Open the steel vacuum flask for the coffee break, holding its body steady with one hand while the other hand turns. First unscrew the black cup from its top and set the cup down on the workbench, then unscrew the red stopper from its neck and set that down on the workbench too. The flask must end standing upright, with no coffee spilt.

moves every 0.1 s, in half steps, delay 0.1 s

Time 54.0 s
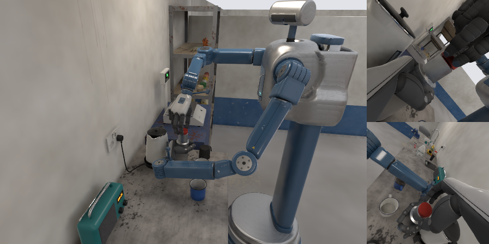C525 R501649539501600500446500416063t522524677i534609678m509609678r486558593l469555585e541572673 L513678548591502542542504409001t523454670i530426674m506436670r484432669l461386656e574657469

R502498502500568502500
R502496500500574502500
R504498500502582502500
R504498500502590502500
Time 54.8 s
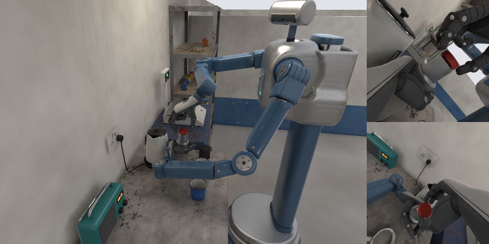C525 R500649539501600497403501525061t522525677i534607678m509608678r486558593l469555585e538585647 L513678548591502542542504409001t523454670i530426674m506436670r484432669l461386656e574657469

R506498500506600500500t500510500i500490500m500490500e505512375
R504498500506584500500t500510500i500494500m500494500e502470396
R502498504506556500500t500497500i500499500m500494500e499454430
R504496506504528500500t502511497i499493498m500494498l501500499
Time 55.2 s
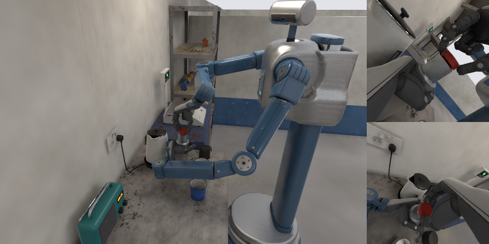C525 R501649539500600499435501576048t521530677i534599678m509599679r486558593l469555585e539583628 L513678548591502542541504409001t523454670i530426674m506436670r484432669l461386656e574656470

Rt504533490i498482495m499484494r500500496l501501497
R502496502502500500500t506553480i497474492m499477490l501501496
Rt506555478i497472491m499475489r500500496l501501496
Ri496471491m499474489r500500496l501501496
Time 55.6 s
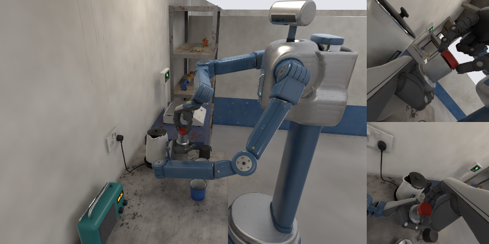C525 R501649539500600500436500577043t521534676i534598678m509598678r486558589l470556581e539582627 L513679548591502542542504409001t523454670i530426674m506436670r484432669l461386656e574656469

Rt506551480i496472492m499475490r500500496
Rt505547483i496475493m499478491r500501496l500501497
Rt504540487i497478494m500481493r500501496l500501497
Rt504533490i498482495m500484494r499501496l500501497
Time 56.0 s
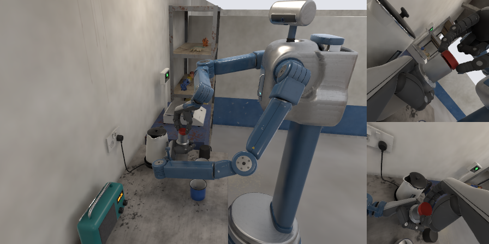C525 R501649539500600500436500577043t521534676i534598678m509598678r486558584l470558576e539582627 L513678548591502542542504409001t523454670i530426674m506436670r484432669l461386656e574657469

Rt503528492i498485496m500487495r499501496l500501497
Rt502524494i498487497m499489496l500501497
R502494504t502522495m499490496r500502498
Rt503524494m500489496r500502498
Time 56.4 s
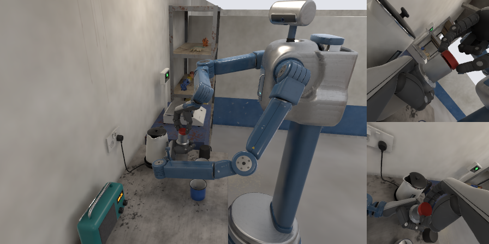C525 R501649539500600500436500577044t521533676i534598678m508598678r486559580l469559573e539582627 L513678548591502542542504409001t523454670i530426674m506436670r484432669l461386656e574657469

Rt503531492i498484496m500486495
R502494502t504536490i498481495m500484494
Rt504539488i497480494m499482493
R502494502500496500500
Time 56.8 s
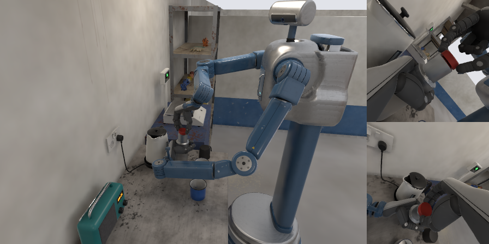C525 R501649539500600500436500577043t521533676i534598678m509598678r486560579l469559572e539582627 L513678548591502542542504409001t523454670i530426674m506436670r484432669l461386656e574657469

R502494502500478500500t504538488
R502494504500458500500m500483494
R502494504500436500500e492468561
R502494506500418500500t503537489i498481495m500484494 Le495502512
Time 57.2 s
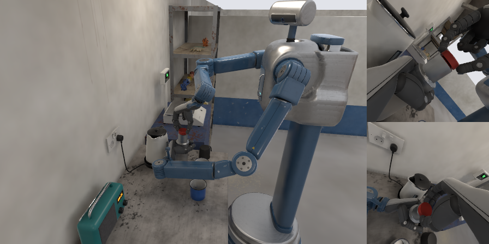C525 R500649539500600501414500551043t522533676i533598678m509598678r486560579l469559572e538579634 L513678548591502542542504409001t523454670i530426674m506436670r484432669l461386656e574656469

R504494506498408500500e499500600
R504494506498404500500t503535490i498482495m500485494
R502494504498402500500t503533491m500485495
R502494502498400500500i498483496m500486495e510486604
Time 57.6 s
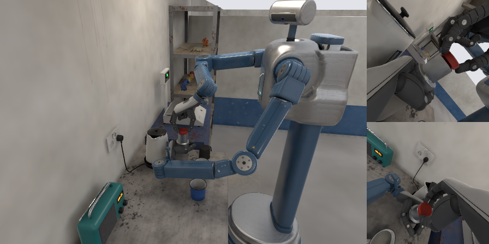C525 R501649539501600502401501487043t522533676i534598678m509598678r486560579l469559572e538577653 L513679548591502542542504409001t523454670i530426674m506436670r484432669l461386656e574656470

R502494502496404500500t502532491
R502494502494410500500t502531492i498484496e514490581
R502494504494418498500m499487496
R502494504496428498500t502530492
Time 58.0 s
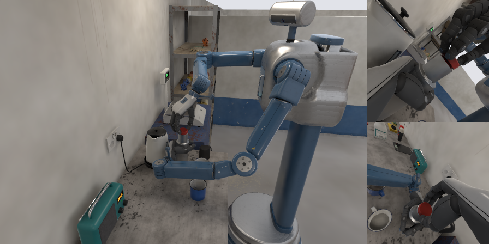C525 R501649539500600502423501437043t522533676i534598678m509598678r486560579l469559572e540573668 L513679548591502542542504409001t523454670i530426674m506436670r484432669l461386656e574657469

R502494504496434498500
R502494502496438500500
R502494502496440500500e503502510
R502492502496442498500
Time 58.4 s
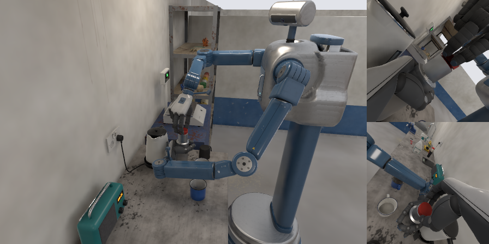C525 R501649539499600502458502409043t522534676i534598678m508598678r486560579l469559572e541572672 L513679548591502542542504409001t523454670i530426674m506436670r484432669l461386656e574657469

R500492502496442498500t502531491i497482495m500486494
R502490502496442498500e499540484
R502490502496442498500e496532474
R502488500496442498500t502534490i498480494m500484494e495532466
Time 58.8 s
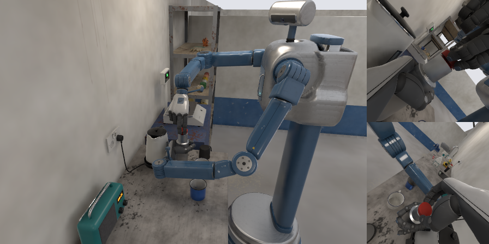C525 R500649540499600501502501400043t522534676i534599679m508598678r486561579l469559572e541576670 L513679548591502542542503409001t523454670i530426674m506436670r484432669l461386656e574657469

R502488500498436498500t502536489i498479494m500482493e492538446
R504486500498428498500e491542430
R504486500498420498500e490530415
R504486500498414496500e488516393
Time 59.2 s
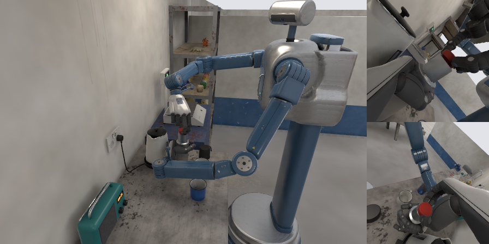C525 R500647539499600500551500414043t521534676i535598678m509598678r486561579l469559572e539582659 L513679548591502542542503409001t523454670i530426674m506436670r484432669l461386656e574657469

R504494500500414498500t503534490i497481495m499483494e489504382
R504496498502422498500
R504494500504442498500t503533491m499484494
R506496502504470498500
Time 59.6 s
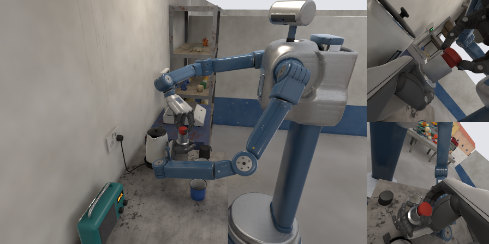C525 R500646539500600499585499448043t521534676i534598678m508598678r486561579l469559572e538582640 L513679548591502542542504409001t523454670i530426674m506436670r484432669l461386656e574657470

Rt503532491i497482495m500485494
hold
hold
hold
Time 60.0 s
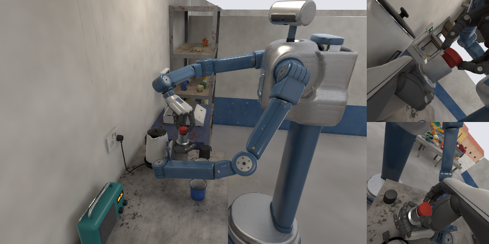C525 R501646539500600500586500449043t521534676i534598678m509598678r486561579l469559572e538582638 L513679548591503542542504409001t523454670i530426674m506436670r484432669l461386656e574657470

Rt503534491i498481495m500484495
R504498500
R504500500
R504500500t503532491i497482495m499485494
